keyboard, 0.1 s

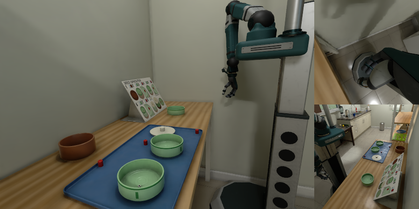R 509 211 1185, -60 80 0, 80 60 1, 20, tips 15 29 125, 24 64 125, 6 65 125. Base. Camera 327, -1 22 98, 100 5 0

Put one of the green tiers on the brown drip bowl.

B 0 0 2.7
